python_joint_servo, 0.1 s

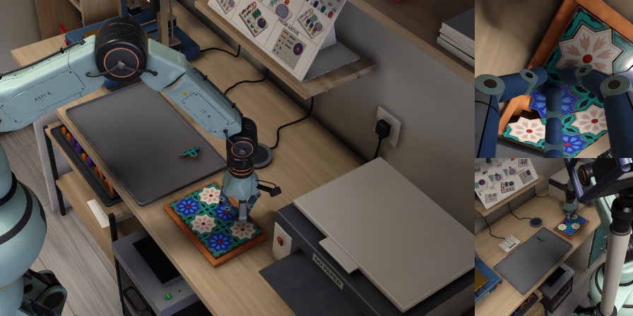R joints 29 50 85 6 39 146, 490 -283 39, 2 -1 -100, -100 -2 -2, 16, tips 0 -17 146, 14 8 146, -14 8 146. Torso joints 288. Base. Camera -239 -1265 1372, 43 59 -68, 82 -57 3
arm.servo_j([0.502, 0.869, 1.475, 0.096, 0.674, 2.543])
arm.gripper.move(0.016)
arm.move_thumb(0.000, -0.017, 0.146)
arm.move_index(0.014, 0.008, 0.146)
arm.move_middle(-0.014, 0.008, 0.146)
torso.move(0.288)
base.move(0.000, 0.000, 0.000)

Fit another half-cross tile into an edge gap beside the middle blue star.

arm.servo_j([0.500, 0.853, 1.484, 0.095, 0.681, 2.539])
arm.gripper.move(0.020)
arm.move_thumb(0.000, -0.018, 0.147)
arm.move_index(0.015, 0.008, 0.147)
arm.move_middle(-0.015, 0.009, 0.147)
